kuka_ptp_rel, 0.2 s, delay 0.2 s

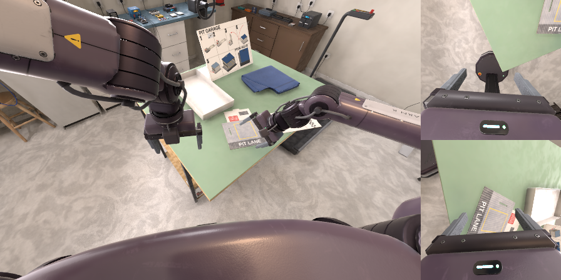R joints 87 76 -96 117 -51 -2 3, 488 -230 954, 35 38 -86, 71 49 51, 110. L joints 157 11 -135 123 -33 42 -163, 372 51 1089, 0 0 -100, 0 -100 0, 110. Torso joints 749. Base. Camera 127 -11 1450, 58 -7 -81, -13 -99 0

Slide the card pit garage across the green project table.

R: PTP_REL {A1 6.90, A2 -3.70, A3 -8.28, A4 -0.54, A5 0.82, A6 -2.14, A7 -9.30}
L: PTP_REL {A1 0.04, A2 0.01, A3 0.05, A4 -0.01, A5 -0.04, A6 0.06, A7 0.01}
